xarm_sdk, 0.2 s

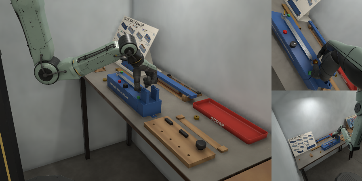R 498 -180 91, -1 -11 -99, 95 30 -4, 15, tips 22 32 128, 23 80 131, 8 52 88, -13 49 77. Base. Camera -225 -1154 671, 51 74 -43, 83 -56 2
arm.set_servo_cartesian([498.2, -180.0, 91.0, -177.7, 5.8, 107.9])
arm.set_gripper_position(110)
arm.move_thumb(22.0, 32.0, 128.4)
arm.move_index(23.0, 79.9, 130.5)
arm.move_middle(7.9, 52.1, 87.6)
arm.move_ring(-13.3, 49.4, 77.5)
base.move(0.0, 0.0, 0.0)

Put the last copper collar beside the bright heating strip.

arm.set_servo_cartesian([499.3, -176.5, 118.5, -177.8, 5.9, 107.9])
arm.set_gripper_position(105)
arm.move_thumb(22.1, 31.9, 128.4)
arm.move_index(23.0, 80.9, 130.5)
arm.move_middle(7.9, 52.1, 89.1)
arm.move_ring(-13.3, 48.8, 78.9)
